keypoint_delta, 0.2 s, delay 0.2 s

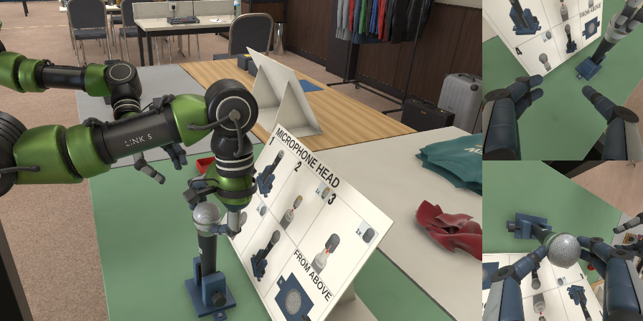R -57 427 599, -37 84 40, -57 -55 62, 43, tips 0 -31 144, 12 29 146, -12 30 146. L -155 432 778, 64 71 -29, -41 0 -91, 60, tips 0 39 146, 12 -38 147, -12 -37 147. Base. Camera 632, 0 46 89, 100 -1 0

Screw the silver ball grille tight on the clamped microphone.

R434499486578493528672510528t500528489i500479494m500477494 L500500500498500496501500504t500500500i500500500m500500500 B500500500
